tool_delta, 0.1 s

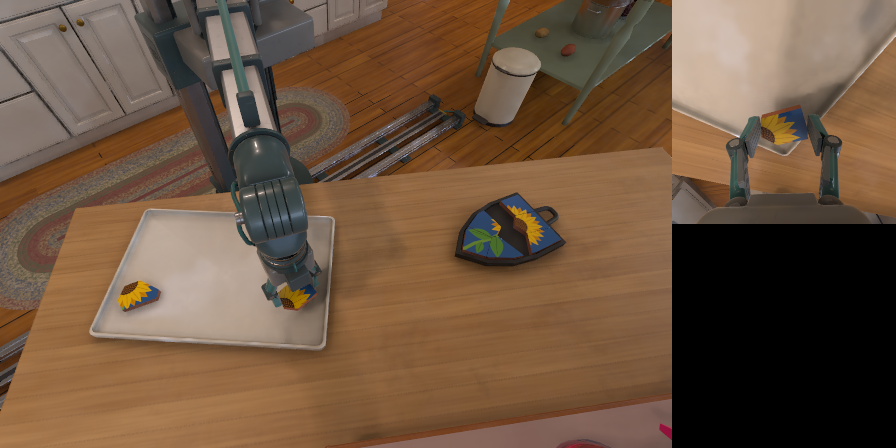R -78 565 253, 0 100 0, 86 0 50, 59. Camera 627, -1 82 57, 100 1 0

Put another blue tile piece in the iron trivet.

R494545481500500485490
